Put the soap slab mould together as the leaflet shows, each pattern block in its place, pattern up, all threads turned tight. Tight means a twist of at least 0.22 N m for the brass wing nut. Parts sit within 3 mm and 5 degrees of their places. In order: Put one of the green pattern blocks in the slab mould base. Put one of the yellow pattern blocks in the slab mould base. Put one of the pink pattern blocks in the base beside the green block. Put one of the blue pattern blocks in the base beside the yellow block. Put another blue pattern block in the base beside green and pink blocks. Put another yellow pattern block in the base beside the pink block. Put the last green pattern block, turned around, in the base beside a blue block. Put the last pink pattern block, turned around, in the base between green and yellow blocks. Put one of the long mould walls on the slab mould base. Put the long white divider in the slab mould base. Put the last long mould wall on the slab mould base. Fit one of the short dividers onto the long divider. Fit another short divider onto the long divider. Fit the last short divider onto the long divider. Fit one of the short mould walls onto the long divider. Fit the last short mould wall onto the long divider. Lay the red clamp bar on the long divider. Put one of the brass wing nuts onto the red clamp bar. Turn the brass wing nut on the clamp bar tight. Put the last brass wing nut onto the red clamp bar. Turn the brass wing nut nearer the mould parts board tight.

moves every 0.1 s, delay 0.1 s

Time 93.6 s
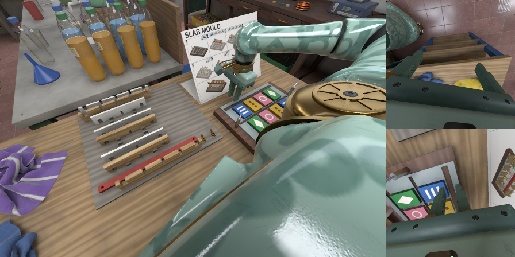C554 R541602364501600500449500586021e602534328 L382579146500600500403500477110e447523112 E452554

R500500500 B501504503
B503515512
B506529524
B508541533
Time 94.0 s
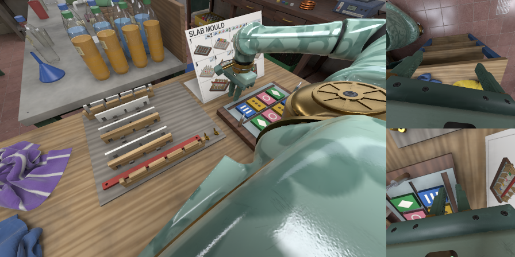C554 R540602364500600500449500586021e601534327 L382578145499600500403499477110e446523111 E452554

B509546536
B509543534
B507533527
B504519516
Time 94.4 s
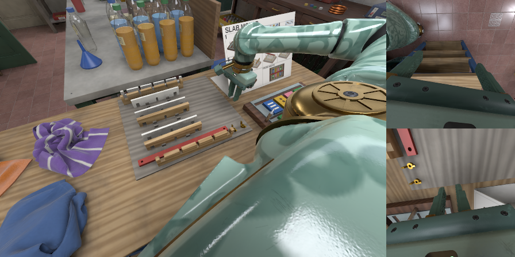C554 R541601364501600500449500586021e603534329 L382579146500600501403500477110e447523112 E452554

hold
hold
hold
hold
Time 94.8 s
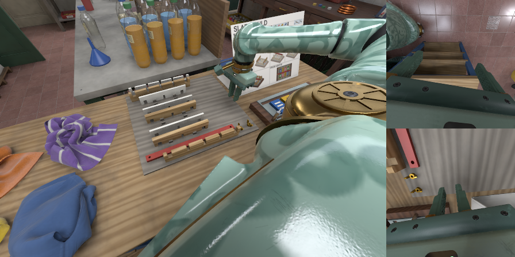C554 R541602364500600500449500586021e601534328 L382578146500600500403500477110e446523111 E452554

hold
hold
hold
hold
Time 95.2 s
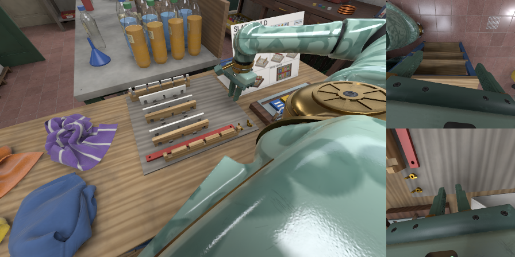C554 R541602364500600500449500586021e602534328 L382579146500600500403500477110e446523112 E452554

hold
R490496504
R478493508500501500500
R464493513500502500500
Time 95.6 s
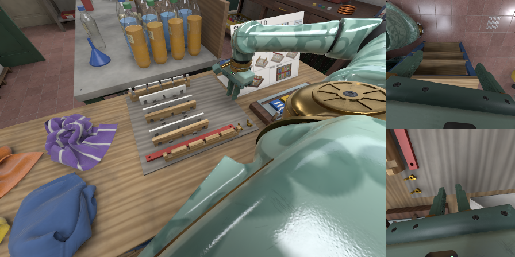C554 R536600366500600500449500586021e598535332 L382579146500600500403500477110e446523112 E452554

R455495517500502500500
R450497518500502500500
R449499519500502500500
R448499519500502501500
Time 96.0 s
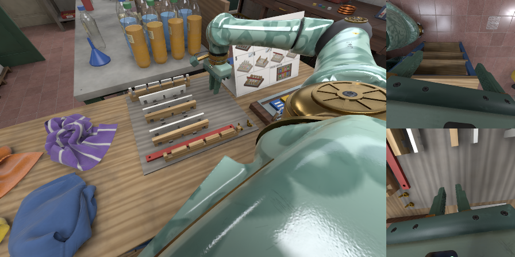C554 R516599374501600499452501588021e581541345 L382579146500600500403500477110e447523112 E452554

R448500519501502501500
R448500519501503500500e448507519
R448500519501503500500e447503515
R449500520
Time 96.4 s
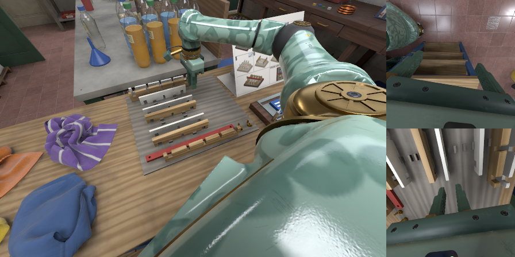C554 R493599382501600499455501589021e559544353 L382579146500600500403500477110e447523112 E452554

R449501520501502501500
R449502519501502501500
R451503519501502500500
R459503516501502500500
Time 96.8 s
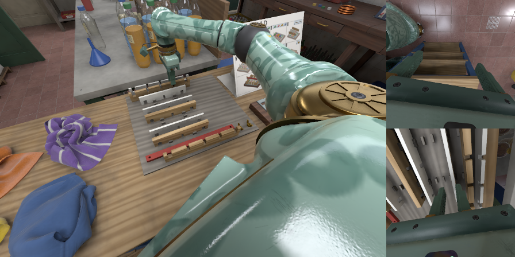C554 R471600390501600499458501591021e533546354 L382579146500600500403500477110e447523112 E452554

R467504513
R479504509
R489503506
R495502504501501500500
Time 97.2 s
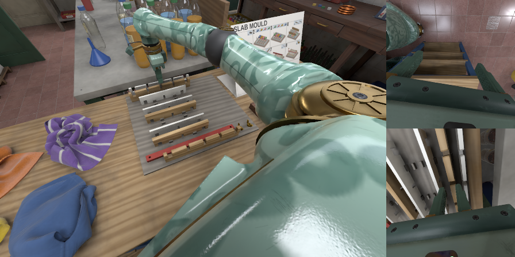C554 R461601394500600499459501591021e518547351 L382579146500600500403500477110e447523112 E452554

R498502502
hold
hold
hold
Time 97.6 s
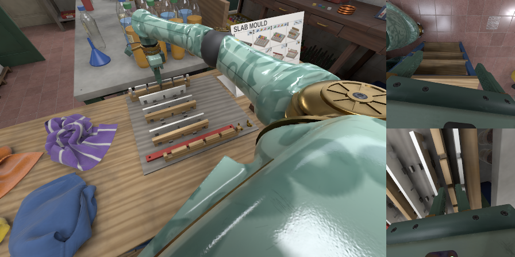C554 R460602395501600500460501591021e517547351 L382579146500600500403500477110e447523112 E452554

hold
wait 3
R502508499500500501500
R503517498
R503519499
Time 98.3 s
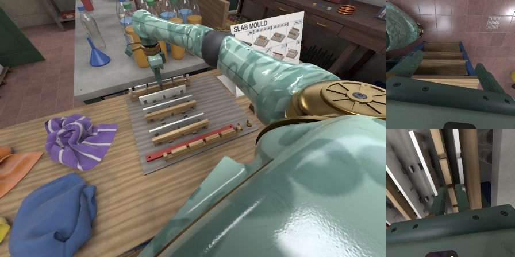C554 R460604394500600500460500591021e518549351 L382579146500600500403500477110e447523112 E452554

R501516500
R500509500501499500500
R500503499
R501500499500500500500
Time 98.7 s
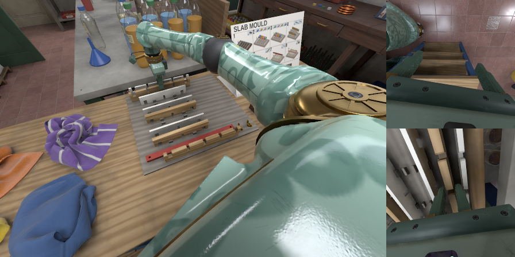C554 R461610394500600500459500591021e519551350 L382579146500600500403500477110e447523112 E452554

R501500500500501500478
hold
R500499500
hold
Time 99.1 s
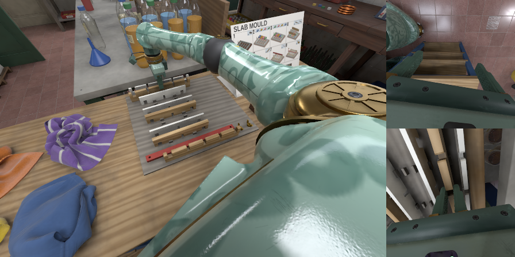C554 R461610394500600500459500591013e519551350 L382579146500600500403500477110e447523112 E452554

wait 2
R500488500
R501476500
R505468497
R511465494
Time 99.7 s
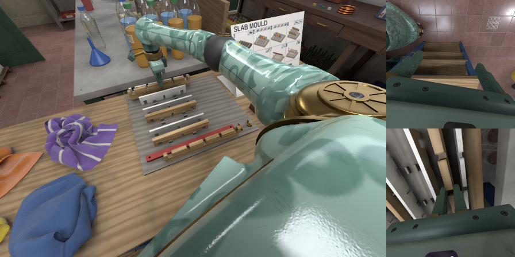C554 R461604394500600501460499591013e521547352 L382579146500600500403500477110e447523112 E452554

R524466488500499501500e539484510
R538470481e556485510
R550478477500500501500e564488506
R556485475500500500500
